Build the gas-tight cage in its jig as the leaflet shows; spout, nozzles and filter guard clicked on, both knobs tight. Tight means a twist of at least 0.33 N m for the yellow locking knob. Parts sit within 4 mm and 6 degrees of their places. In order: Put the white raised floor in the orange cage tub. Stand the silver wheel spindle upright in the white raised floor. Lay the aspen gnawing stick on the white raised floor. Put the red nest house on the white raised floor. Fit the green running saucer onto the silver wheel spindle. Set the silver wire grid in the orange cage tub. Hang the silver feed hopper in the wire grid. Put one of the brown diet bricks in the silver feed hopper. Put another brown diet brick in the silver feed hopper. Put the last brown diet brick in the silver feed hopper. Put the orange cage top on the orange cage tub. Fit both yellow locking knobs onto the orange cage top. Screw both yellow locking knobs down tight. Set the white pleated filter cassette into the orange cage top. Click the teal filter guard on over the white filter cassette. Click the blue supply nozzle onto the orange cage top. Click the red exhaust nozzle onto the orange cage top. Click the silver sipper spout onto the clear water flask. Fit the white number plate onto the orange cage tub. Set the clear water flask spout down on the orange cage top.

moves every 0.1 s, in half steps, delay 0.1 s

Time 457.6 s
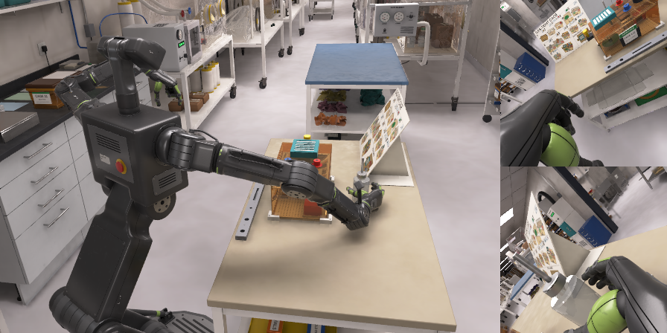C526 R588697602482511598598501518078t515500624i521593625m504593625r488594622l472595607e524645523 L409639692499600499400499503047t515496624i515411625m506457575r490460566l479461559e320617672

hold
Rt500506500i500493500m500494500r500495500l501495502
Rt500513500i500487500m500488500r500489500l501489502
Ri500487500m500488500r500489500l500489502
Rt500511500i500494500m500490500r500489500l500492500
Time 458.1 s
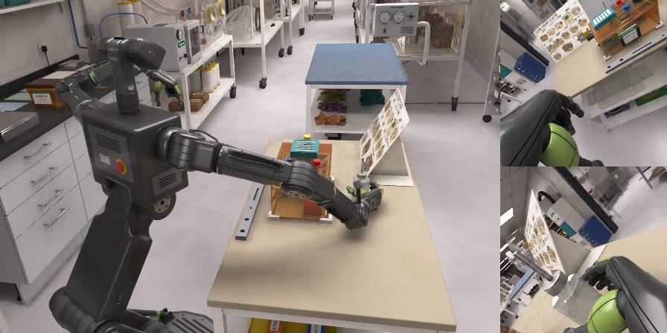C526 R588697602482512598598501518067t515505624i521587625m504588625r488589622l473590609e524645523 L409639692499600499400499503047t515496624i515411625m506457575r490460566l479461559e320617672

Rt500504500i500495500r500495500l500496500
Rt500499500i500499500m499500500r500493500l500494500
Rt501512499i500493500m500497500r500498499
Rt502527495i500487498m500494498r500497499
Rt502536491i500482497m500491498r500495499
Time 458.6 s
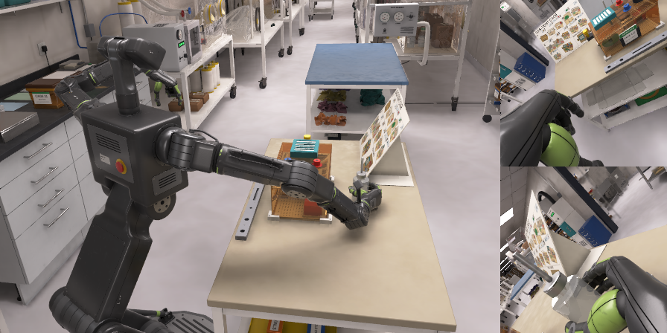C526 R588697602482512598598501518053t515512624i521579625m504580625r488579622l473578609e524645523 L409639692499600499400499503047t515496624i515411625m506457575r490460566l479461559e320617672

Rt502533492
Rt501531493i500481497m500489498l500497500
Rt501526494i500484497m501490498
Rt500521496i500487498m501493499r500496500
Rt499516498i500490499m500495499r500498500
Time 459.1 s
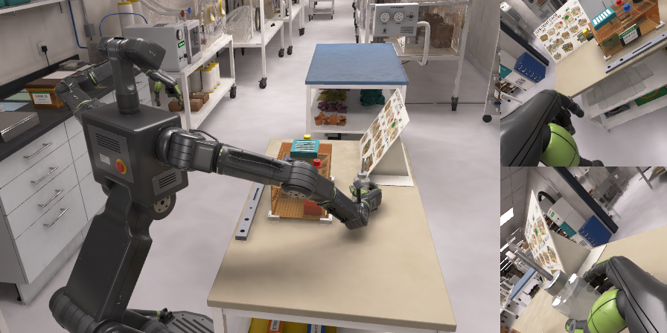C526 R588697602482511598598501518049t516514624i521578625m504579625r488579622l472575609e524645523 L409639692499600499400499503047t515496624i515411625m506456575r490460566l479461559e320617672

Rt499512498i500493499m500496499
Rt499509499i500494500m500497500
Rt499508500i500495500
R499496498t499512499i500494499
R499482498t500516498i500492499m500496499r500497500
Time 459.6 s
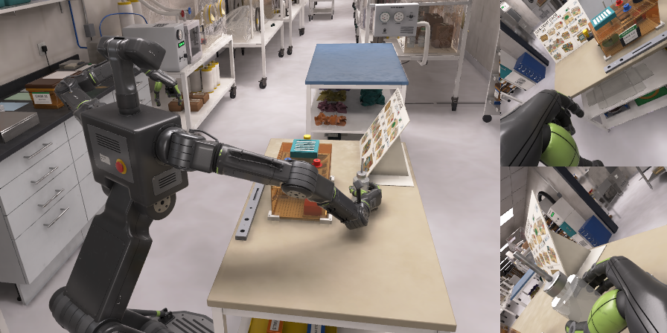C526 R588697602482512598598501518051t515512624i521578626m504578625r488579622l472575609e524645523 L409639692499600499400499503047t515496624i515411625m506457575r490460566l479461559e320617672

R497460499502500499500t500518498
R492430497512500501500i500492499
R485406491521502504500
R478390490528500503500
R473384493532500503500
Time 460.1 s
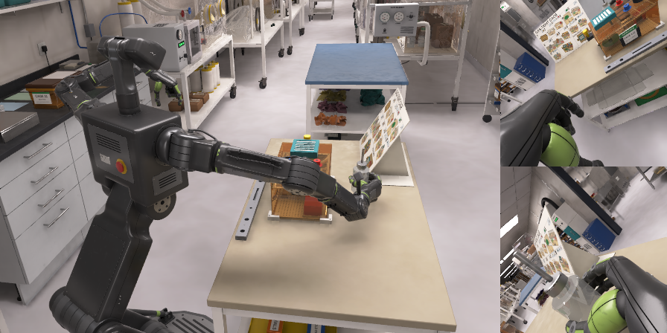C526 R586684602483504598598501517050t515513625i521578625m504578625r487578622l472575609e524638515 L410639692499600499400499503047t515496624i515411625m506457575r490460566l479461559e320617672

R469384499532498503500t501516498
R464384503532498503500e489472461
R455386507534498502500e490476467
R448390512533496505500
R444394516533494505500
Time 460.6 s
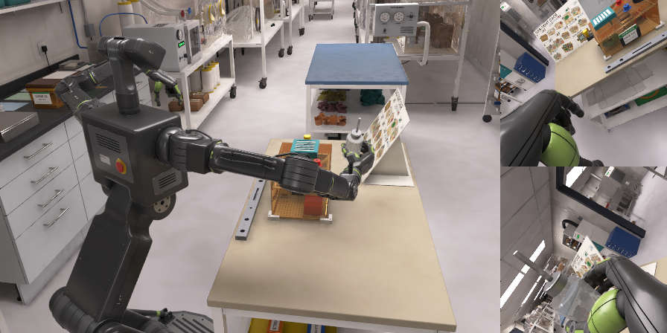C526 R576649602482471594598498518050t515513625i521578625m504578625r487578622l472575609e520630501 L409639692499600499400499503047t515496624i515411625m506457575r490460566l479461559e321617672

R437396521531494506500
R430404529527494507500
R424410536526492510500
R418418541523492512500
R414426547517490514500
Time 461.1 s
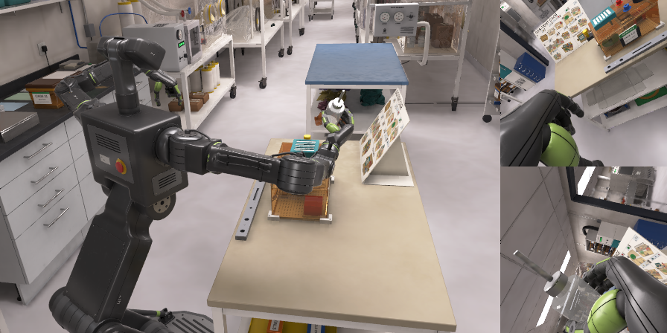C526 R558622609481446582597500523050t515513625i521578625m504578625r487578622l472575609e519628500 L409639692499600499400499503047t515496624i515411625m506457575r490460566l479461559e321617672

R407436552511490515500e514486527
R403446557504490514500
R401456562496490511500
R402468565488490508500
R403482567479492503500
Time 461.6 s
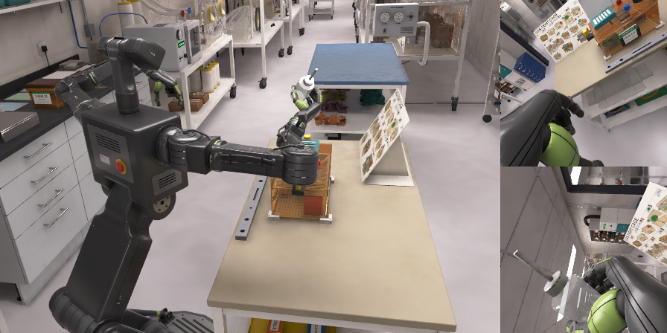C526 R533608625481441578594511532050t515513625i521578625m504578625r487578622l472575609e523625510 L409639692499600499400499503047t515496624i515411625m506457575r490460566l479461559e321617672

R404494569470496496500e515466568
R410508573461498487500e513454578
R415522575456500480500e508448586
R426542575453504473500e502446593
R440558571451508469500
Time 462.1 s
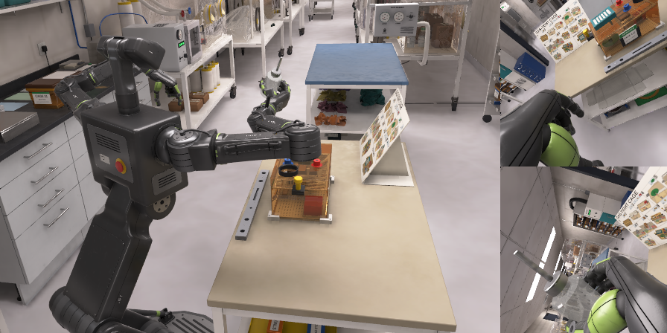C526 R511610644476467591594514530050t515513625i521578625m504578625r487578622l472575609e526616526 L409639692499600499400499503047t515496624i515411625m506457575r490460566l479461559e320617672

R462570563454510470500
R482578552461510476500e480454588
R496566535473508484500e481464565
R505542517483506492500
R506520504492504497500
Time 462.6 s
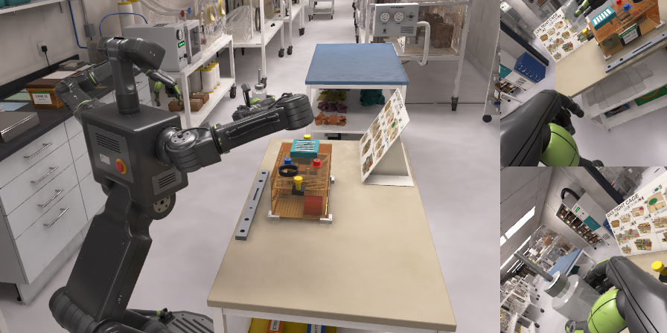C526 R502630660480508598598501520050t515513625i521578625m504578625r487578622l472575609e523604549 L409639692499600499400499503047t515496624i515411625m506457575r490460566l479461559e320617672

hold
hold
hold
R499498498 B500500499
B498500492
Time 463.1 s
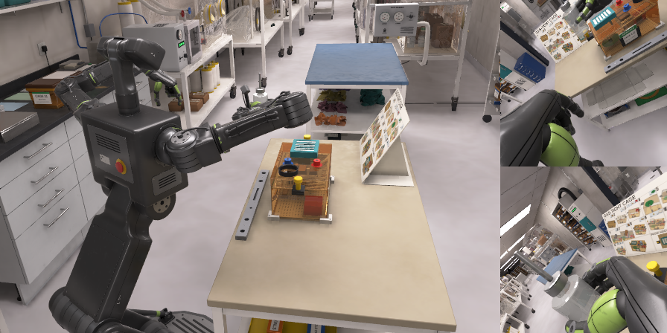C526 R503633661482512598598500518050t515513625i521578625m504578625r487578622l472575609e523604551 L409639692499600499400499503047t515496624i515411625m506457575r490460566l479461559e321617672

B495500480
B491501465
Rt499515498i499492499r501497499 B487502451
B484502440
B483502433
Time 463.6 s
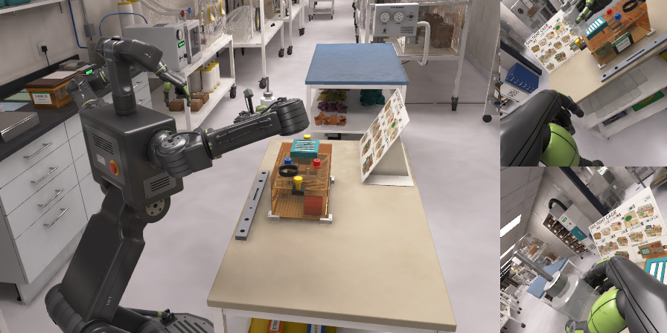C526 R512633642496512599600500504050t515513625i520578625m504578625r488578622l472575609e516604529 L424639686499600499401499517047t515496624i515411625m506457575r490460566l479461559e333617679

B482502429
B482502427
B482502428
B483502434
B485502442
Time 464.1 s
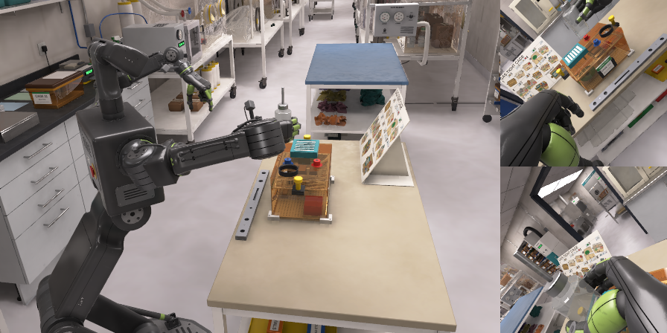C526 R521633607520512597598500480050t515513625i520578625m504578625r488578622l472575609e500604501 L446639671499600499408499540047t515496624i515411625m506457575r490460566l479461559e353617685

Rt500516498r500498500 B488502453
B492501467
B495500482
hold
hold
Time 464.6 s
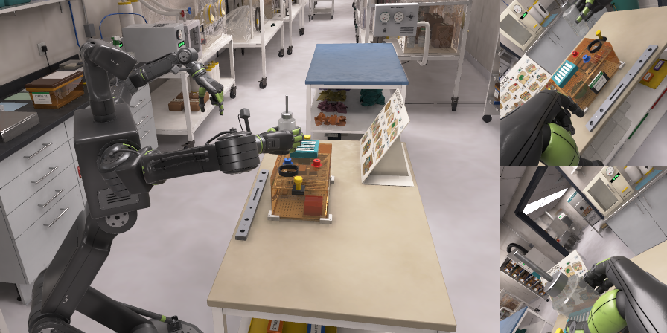C526 R521633588533512594594500467050t515513625i520578625m504578625r488578622l472575609e484604482 L455639661499600500414499552047t515496624i515411625m506457575r490460566l479461559e369617688

hold
hold
hold
hold
hold
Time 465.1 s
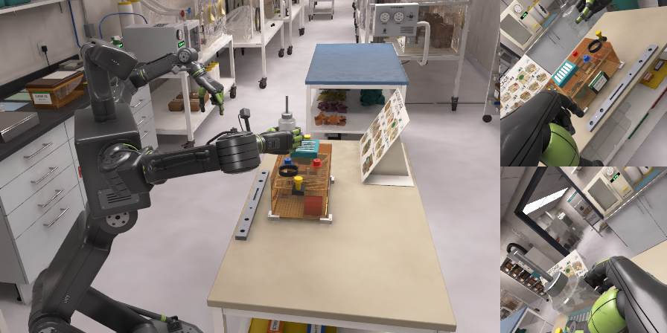C526 R521633588532512594595500467050t515513625i520578625m504578625r488578622l472575609e484604482 L455639661499600500414499552047t515496624i515411625m506456575r490460566l479461559e368617688

hold
R498494496512500508500
R498492496526500519500
R498492496547498536500
R500494496564498550500
R499496494573498560500
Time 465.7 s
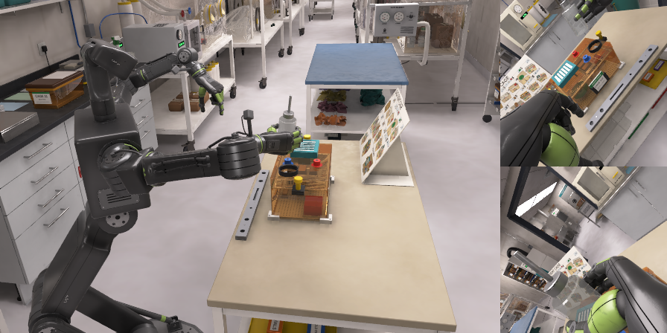C526 R521632588531494595592527471050t515513625i520578625m504578625r488578622l472575609e485612479 L455639661499600500414499552047t515496624i515411625m506457575r490460566l479461559e368617688

R498498495573496561500
R495500498574496563500
R496502500572496564500
R494502501572494564500
R494500501572494564500
